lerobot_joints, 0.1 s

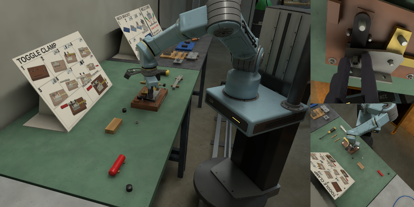R joints -36 56 -71 119 45 71 102, 487 -82 905, -3 1 -100, -19 -98 -1, 18. Torso joints 522. Base. Camera 823 767 1363, -34 -80 -49, -92 39 1
{"j1.pos": -36.1, "j2.pos": 56.5, "j3.pos": -70.7, "j4.pos": 118.6, "j5.pos": 44.7, "j6.pos": 71.3, "j7.pos": 101.7, "grip.pos": 25, "t1.pos": 522.4, "forward.pos": 0.0, "left.pos": 0.0, "turn_left.pos": 0.0}

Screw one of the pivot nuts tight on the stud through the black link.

{"j1.pos": -33.2, "j2.pos": 51.4, "j3.pos": -64.1, "j4.pos": 117.7, "j5.pos": 41.9, "j6.pos": 63.9, "j7.pos": 80.8, "grip.pos": 25, "t1.pos": 522.4, "forward.pos": -0.1, "left.pos": -0.1, "turn_left.pos": 0.0}
